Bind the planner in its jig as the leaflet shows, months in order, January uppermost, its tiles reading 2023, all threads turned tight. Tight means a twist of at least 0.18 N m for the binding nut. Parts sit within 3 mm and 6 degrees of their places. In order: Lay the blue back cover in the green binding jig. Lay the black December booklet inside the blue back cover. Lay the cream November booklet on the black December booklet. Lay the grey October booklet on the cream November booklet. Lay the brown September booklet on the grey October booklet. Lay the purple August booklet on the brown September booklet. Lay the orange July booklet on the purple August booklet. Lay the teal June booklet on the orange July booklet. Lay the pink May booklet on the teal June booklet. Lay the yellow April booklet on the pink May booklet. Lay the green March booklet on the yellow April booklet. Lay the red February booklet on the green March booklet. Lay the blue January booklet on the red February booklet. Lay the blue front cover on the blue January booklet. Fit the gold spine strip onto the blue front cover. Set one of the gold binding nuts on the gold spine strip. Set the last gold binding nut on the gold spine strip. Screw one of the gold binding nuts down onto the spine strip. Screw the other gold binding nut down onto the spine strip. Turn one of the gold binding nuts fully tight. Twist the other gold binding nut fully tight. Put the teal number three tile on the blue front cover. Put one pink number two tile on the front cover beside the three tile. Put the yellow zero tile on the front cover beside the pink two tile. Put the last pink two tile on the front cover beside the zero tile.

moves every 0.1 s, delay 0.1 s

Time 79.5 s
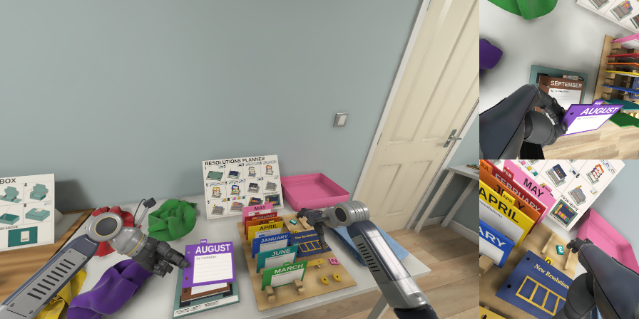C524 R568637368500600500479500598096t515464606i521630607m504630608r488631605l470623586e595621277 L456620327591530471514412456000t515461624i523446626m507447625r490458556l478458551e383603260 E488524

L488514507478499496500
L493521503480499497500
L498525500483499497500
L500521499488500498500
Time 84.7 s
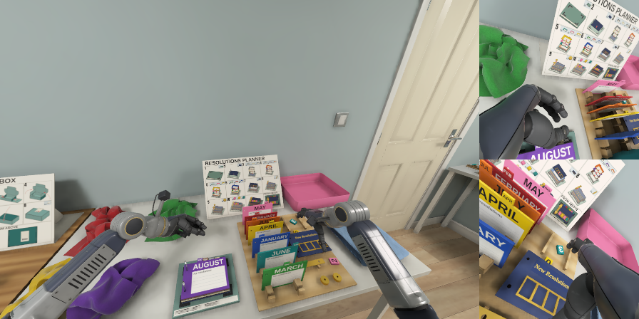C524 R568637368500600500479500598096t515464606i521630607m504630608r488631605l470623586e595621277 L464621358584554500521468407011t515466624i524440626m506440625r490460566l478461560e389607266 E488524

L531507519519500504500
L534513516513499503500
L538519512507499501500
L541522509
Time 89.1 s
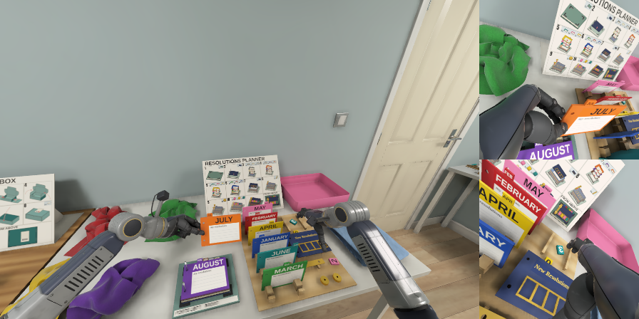C524 R568637368500600500479500598096t515464606i521630607m504630608r488631605l470623586e595621277 L462620354586552496521458412000t515460624i523447626m506446625r490458556l478458551e388605265 E488524

L488500477474499495500e496488504
L489501477474499495500e497490503
L489501477474500495500t501483493i498511495m500507497r500499499e499492504
L488501477475500495500e499494503
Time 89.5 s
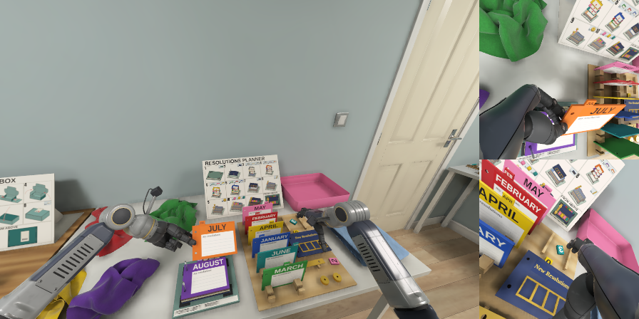C524 R568637368500600500479500598096t515464606i521630607m504630608r488631605l470623586e595621277 L457620344589540479518426435000t515460624i523447626m506446625r490458556l478458551e385600266 E488524

L489502477475499495500e499495503
L489503478474499495500
L491508481476500495500i497509497
L494515485478500496500
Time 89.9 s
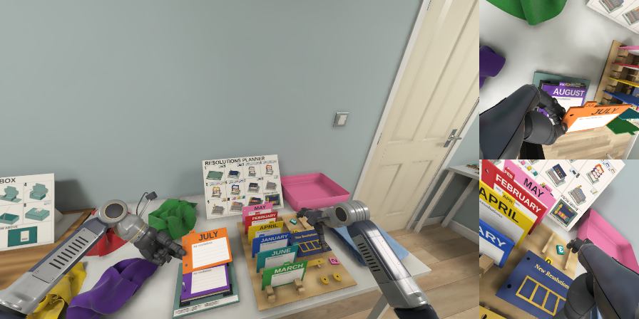C524 R568637368500600500479500598096t515464606i521630607m504630608r488631605l470623586e595621277 L452620334592522469512406468000t515461624i524448625m507446625r490457555l478458551e385598266 E488524

L497522491480500497500
L499525496483500497500
L499521499488500497500
L500514499492500498500
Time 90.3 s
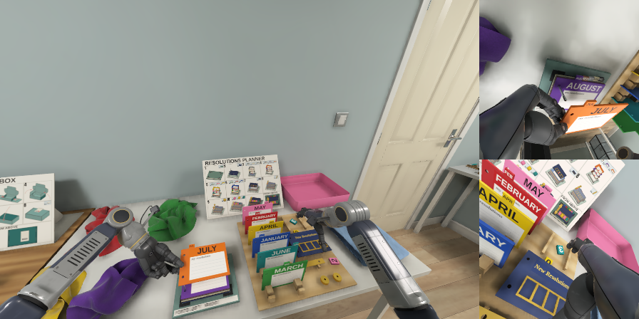C524 R568637368500600500479500598096t515464606i521630607m504630608r488631605l470623586e595621277 L451630330593508465506400495000t515461624i524447626m507446625r490457555l478458551e388601269 E488524

hold
L500501499
hold
hold
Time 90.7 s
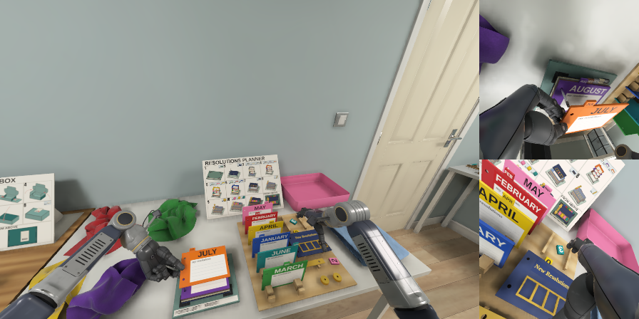C524 R568637368500600500479500598096t515464606i521630607m504630608r488631605l470623586e595621277 L451632330593505464505400500000t515461624i524447626m507446625r490457555l478458551e390602271 E488524

L499501499498501502500
L499503499497502503500
L500503499497502502500
L500504499498501501500e502495505
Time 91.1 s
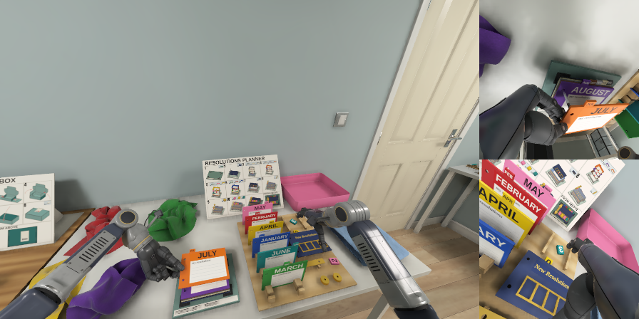C524 R568637368500600500479500598096t515464606i521630607m504630608r488631605l470623586e595621277 L451633330592506462508400503000t515461624i524447626m507446625r490457555l478458551e391601272 E488524

L500505498
L499505499
L499505499
L500504499
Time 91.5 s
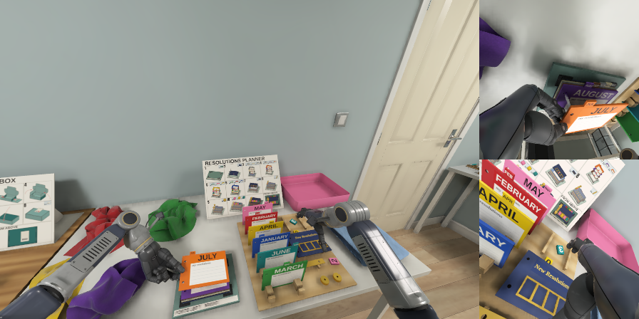C524 R568637368500600500479500598096t515464606i521630607m504630608r488631605l470623586e595621277 L450636330592506462509400505000t515461624i524447626m507446625r490457555l478458551e391601273 E488524

hold
hold
hold
L500503499499500505500
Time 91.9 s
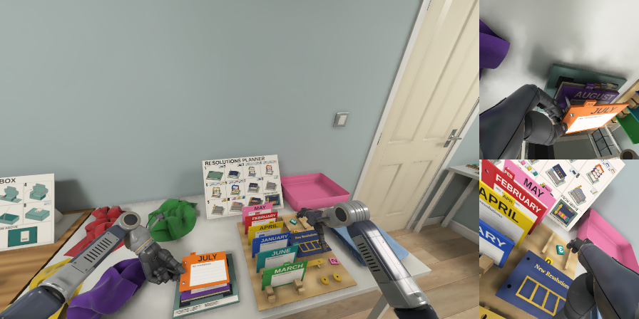C524 R568637368500600500479500598096t515464606i521630607m504630608r488631605l470623586e595621277 L451636330592506462509400505000t515461624i524447626m507446625r490457555l478458551e392601273 E488524

L500507499498500511500
L501507500498500511500
L500505500498500510500t502487496i498508497m499505498
L499503499499500507500t500496499i499503499m500502499
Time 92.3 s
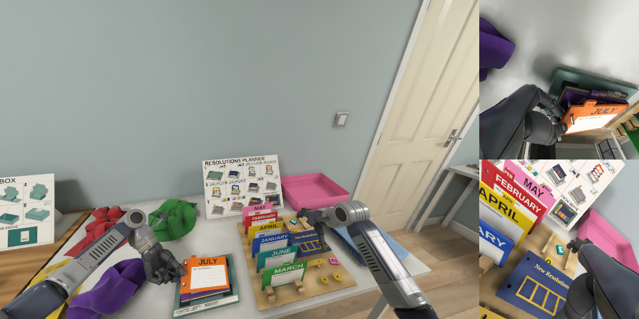C524 R568637368500600500479500598096t515464606i521630607m504630608r488631605l470623586e595621277 L451640330591518462522403507000t515461624i524447626m507446625r490457555l478458551e392599275 E488524

L498501499499500503500t500501500i500499500m500499500
L494500502t500502500i500497500m500498500
L489498504501500500500t500503500i500496500m500497500
L484493506503500501500t500503500i500496500m500497500
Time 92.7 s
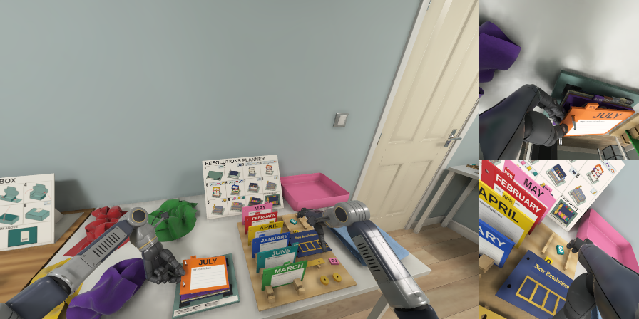C524 R568637368500600500479500598096t515464606i521630607m504630608r488631605l470623586e595621277 L449640331590521461527404509003t514463625i523445626m507444626r490457555l478458551e393598276 E488524

L482486506507501501500i500497500
L486474504513502501500i500496500m500497500r500501504l501502503
L492464502519503501500t501501500l500501503e481484485
L499464500523503500500r500502507l500501504
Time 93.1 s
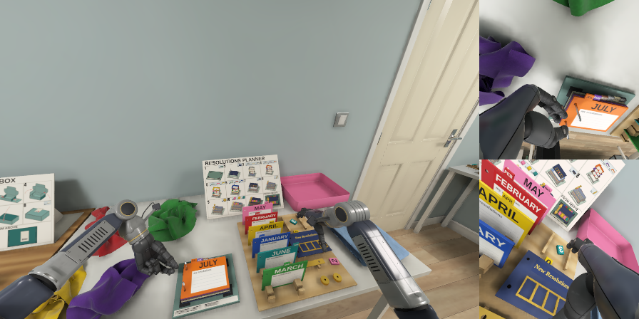C524 R568637368500600500479500598096t515464606i521630607m504630608r488631605l470623586e595621277 L442632334588529463528404494010t514466625i523441626m507441626r490458557l479459552e389594274 E488524

L505469499525504499500r500501503l500501502
L512481499525505497500l501503504
L519492498525505496500r500500502l501502503
L522497497525505495500i500501499l501501503
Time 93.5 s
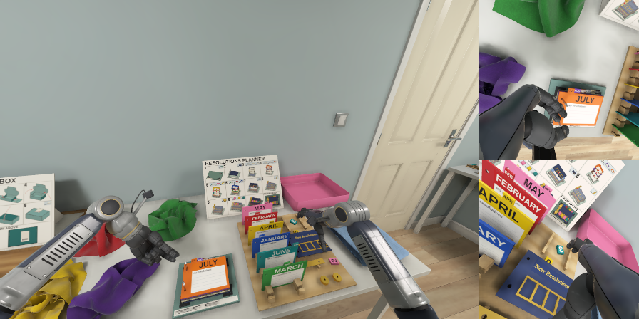C524 R568637368500600500479500598096t515464606i521630607m504630608r488631605l470623586e595621277 L446622334587540470525413457012t515466625i523439626m507440626r490459562l479461556e382593266 E488524

L523498497524505495500e500523481
L524499498524505495500r500500502l500500501e502523482
L524499498525505496500l500500501e505525482
L525499497525503498500r500500502e507525483
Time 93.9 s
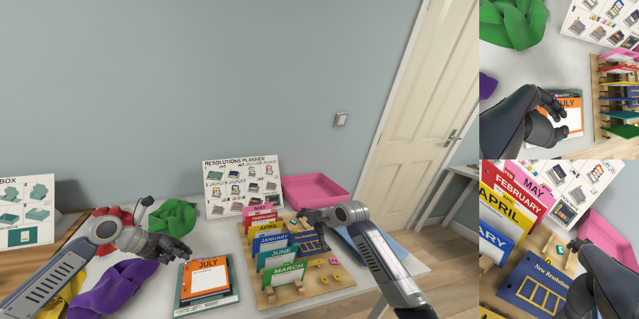C524 R568637368500600500479500598096t515464606i521630607m504630608r488631605l470623586e595621277 L456622334588543479514435426011t515466625i523440625m507440626r490459564l479462559e382603257 E488524

L526499496524501501500e507523484
L528499496524499504500e508520487
L530499496525497505500e510519489
L531500496524496505500
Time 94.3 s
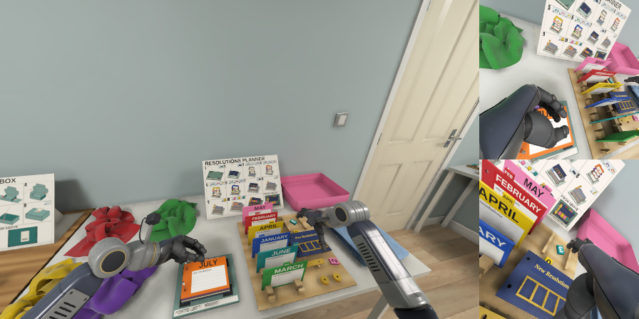C524 R568637368500600500479500598096t515464606i521630607m504630608r488631605l470623586e595621277 L468622334586551496515467407011t515466625i523440625m507440626r490459566l479462559e385613250 E488524

L532501496522496505500
L534506499517497505500
L536512502511498503500
L538517505506499501500e530520511
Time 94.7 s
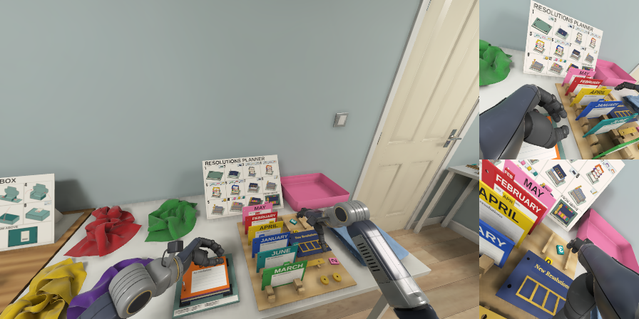C524 R568637368500600500479500598096t515464606i521630607m504630608r488631605l470623586e595621277 L483624334582556515521497402011t515466625i523440625m507440626r490459566l479462559e393623248 E488524

L539520507e529516515
L537521508e529513515
L534520507e527511513
L526515505e521507510
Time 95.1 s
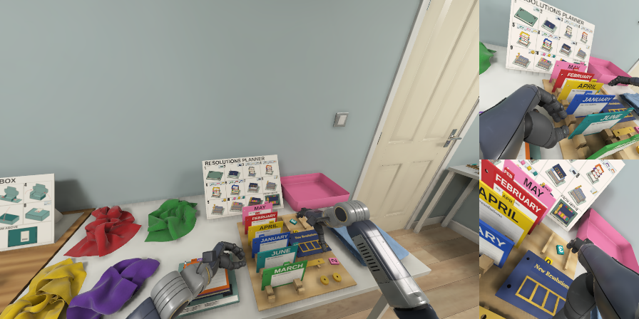C524 R568637368500600500479500598096t515464606i521630607m504630608r488631605l470623586e595621277 L502633338581556517521500402011t515466625i523440625m507440626r490459566l479462559e409632255 E488524

L516509503e513504507
L506504501
hold
L499500499
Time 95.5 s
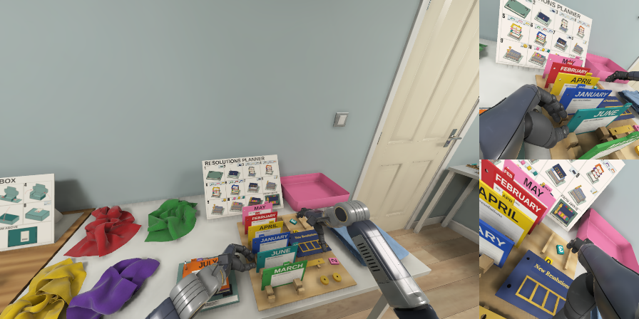C524 R568637368500600500479500598096t515464606i521630607m504630608r488631605l470623586e595621277 L507636339581555518521500402011t515466625i523440625m507440626r490459566l479462559e412633257 E488524

hold
L501500500
L507503501
L514507502
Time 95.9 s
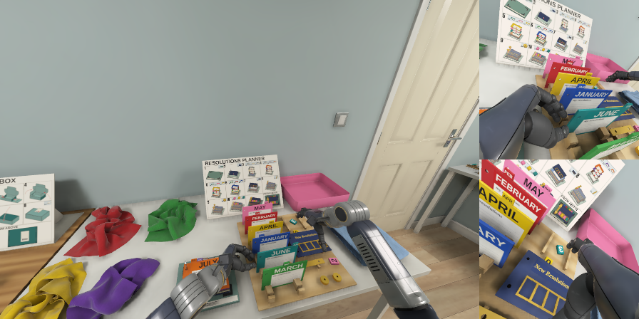C524 R568637368500600500479500598096t515464606i521630607m504630608r488631605l470623586e595621277 L507636339581556518521500402011t515466625i523440625m507440626r490459566l479462559e413633257 E488524

L514507502
L509505501
L503503500
L501500499t500495500i500503500m500505500
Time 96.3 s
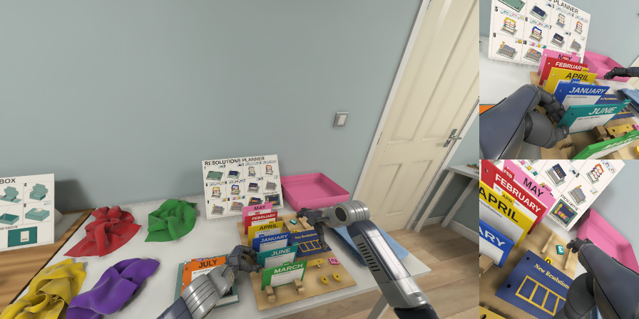C524 R568637368500600500479500598096t515464606i521630607m504630608r488631605l470623586e595621277 L512640340581556518521500402011t515466625i523440625m507440626r490459566l479461559e416634259 E488524

Li500504500m500506500
Lt500494500i500504500m500506500
Lt500494499i500505500m500506499
Lt500499499i500504500m500501499
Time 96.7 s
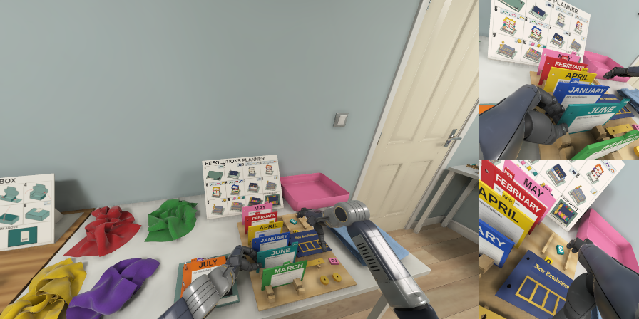C524 R568637368500600500479500598096t515464606i521630607m504630608r488631605l470623586e595621277 L513639340581556518521500402002t515461625i524444625m507445626r490459566l479462559e417634259 E488524

hold
Lt501491498i499502499m499504498l500499500
Lt501484495i499503498m499507497r500500497l500499498
Lt502479493i498506497m499509496l501500497
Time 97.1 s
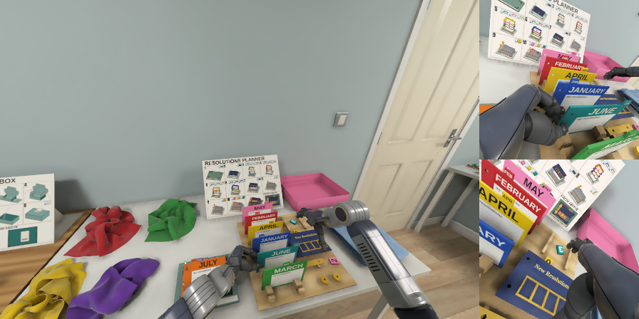C524 R568637368500600500479500598096t515464606i521630607m504630608r488631605l470623586e595621277 L513639340581555518521500402001t515461625i523446626m507446625r490459566l479461559e417634259 E488524

Lt502481493i498508497m499509496l501500497
L498499499m499510496r500500497l501499497
L494495498t502483493l500500498
L490490497r499500497l500500498
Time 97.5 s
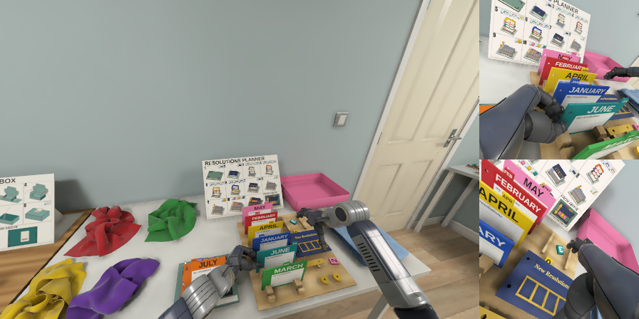C524 R568637368500600500479500598096t515464606i521630607m504630608r488631605l470623586e595621277 L512639340581556518521500402000t515459624i523445625m506446626r491459562l479460555e417634259 E488524

L483484495r499500497l500500498
L475480493e481492496
L467479492t501483493r500499497l500499498e474490492
L460479491e471489487
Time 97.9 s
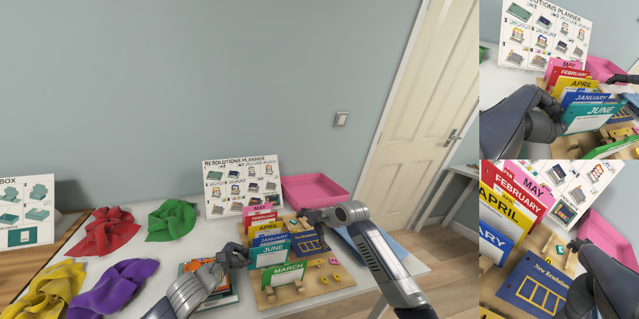C524 R568637368500600500479500598096t515464606i521630607m504630608r488631605l470623586e595621277 L503632338581555518521500402000t515460624i523445626m506447626r490460559l479460553e411633257 E488524

L456479489e469487482
L454481489499500500500m499508496r500499499l500499499e467484480
L456483490497500500500e468480483
L460485492493500499500
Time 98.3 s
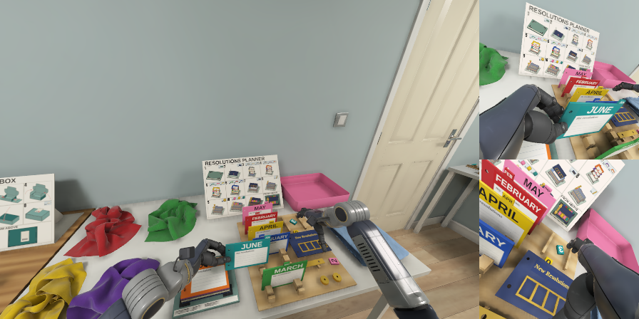C524 R568637368500600500479500598096t515464606i521630607m504630608r488631605l470623586e595621277 L484624334581556518522499402000t515460624i523445626m506447626r490458557l478459552e398628249 E488524

L468490495487500498500i499509496m500508496r500499499
L475495498481500496500
L480498499477499495500
L482499499475499495500e487476517
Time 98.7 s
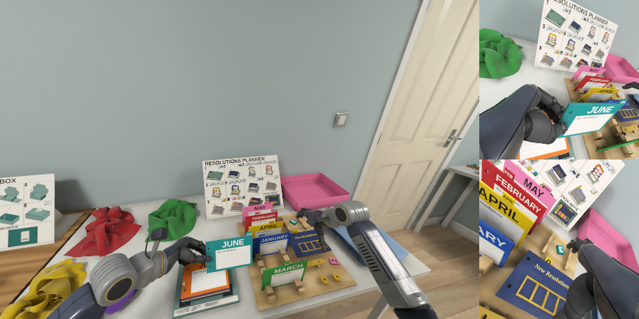C524 R568637368500600500479500598096t515464606i521630607m504630608r488631605l470623586e595621277 L471620332584555506522476405000t515460624i524446625m506447626r490457556l478459551e388618247 E488524

L483500500475499496500e490476518
L483500500475499496500e494480517
L483500499475499495500e497483516
L483500499475499495500e498485516
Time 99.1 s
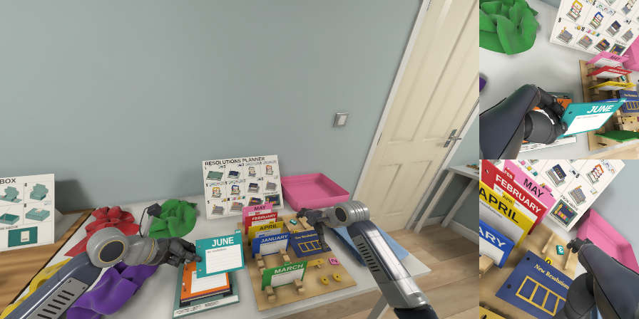C524 R568637368500600500479500598096t515464606i521630607m504630608r488631605l470623586e595621277 L464621331587547487521441422000t515460624i524446625m506447626r490457556l478459551e384609254 E488524

L483501499475500495500e500486517
L483501499474499495500e502487517
L484501499474499495500e503488517
L484503499476499495500e505490517
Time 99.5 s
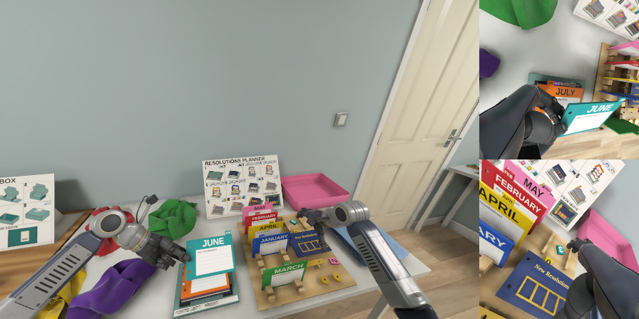C524 R568637368500600500479500598096t515464606i521630607m504630608r488631605l470623586e595621277 L456620331591532473516414452000t515460624i524446625m506447626r490457556l478459551e383602260 E488524

L487508499477499496500
L490514499478499496500
L494521499480500496500
L498525499483500497500
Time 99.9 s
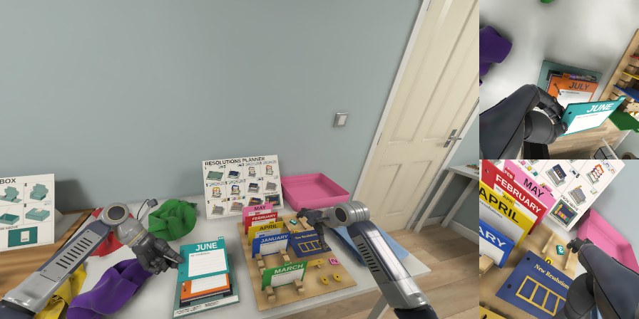C524 R568637368500600500479500598096t515464606i521630607m504630608r488631605l470623586e595621277 L451625330593515466510402485000t515460624i524446625m506447626r490457556l478459551e386600267 E488524

L500521499488500498500
L500514498493500499500
L500506498497499500500
L500501499
